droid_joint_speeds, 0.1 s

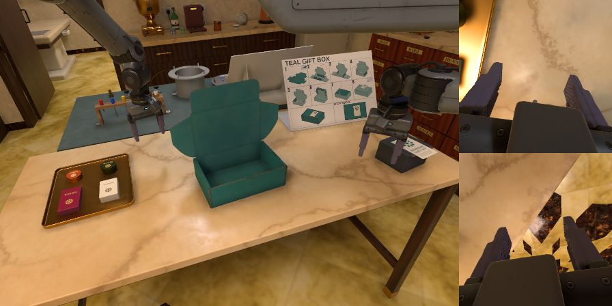R joints -37 29 -34 133 19 -87 47, 150 -167 959, 0 0 -100, -38 -92 0, 70. L joints 34 82 -80 94 -44 -11 136, 291 547 924, 2 3 -100, 63 -78 -1, 82. Torso joints 630. Base. Camera -505 144 1402, 82 12 -57, 12 -99 -4

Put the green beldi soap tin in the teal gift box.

[0.00, 0.00, 0.00, 0.00, 0.00, 0.00, 0.00, 0.26, -0.38, 0.31, -0.15, -0.24, 0.73, 0.23, 0.22, 0.12, 0.000, 0.000, 0.000, 0.00]
